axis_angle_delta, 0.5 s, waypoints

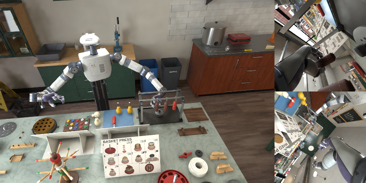R 499 -419 417, 94 34 -1, -34 94 1, 50, tips 15 14 124, 24 79 125, 6 79 125, -10 40 66, -21 39 60. L 670 372 185, 94 -35 -2, 35 94 -3, 28, tips 14 -25 124, 24 -68 125, 6 -68 125, -10 -43 56, -20 -38 54. Base. Camera 1631 -268 1274, -71 33 -62, 44 90 -3

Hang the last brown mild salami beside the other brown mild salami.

right position: 0.0 0.0 0.0; gripper: 5.0; thumb: -0.1 0.0 0.0; ring: 0.0 0.0 0.0; little: 0.0 0.0 0.0
left position: 0.0 0.0 -0.1; rotation: 0.92 -0.24 0.32 0.1; gripper: 3.6; thumb: 0.0 0.5 0.0; index: 0.0 -0.4 0.0; middle: 0.0 -0.4 0.0; ring: 0.0 0.0 0.0; little: 0.1 0.0 0.0
base: 0.0 0.0 0.0
